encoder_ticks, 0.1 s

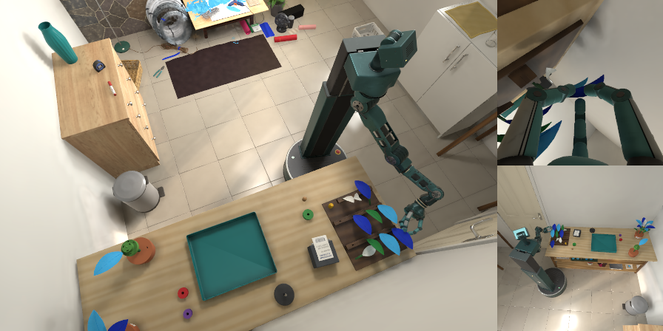R joints -35 53 36 -47 -92 63, 690 154 91, 76 -63 -11, 31 22 92, 17, tips 0 -18 151, 14 8 151, -15 8 151. Torso joints 556. Base. Camera 831 -664 1478, -40 4 -92, 13 99 -1
1653,2649,2460,1511,1006,2766,17,0,-18,151,14,8,151,-15,8,151,556,0,0,2048

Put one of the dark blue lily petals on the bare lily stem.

1664,2665,2426,1512,1026,2771,12,0,-15,150,9,5,149,-10,5,149,556,0,0,2048
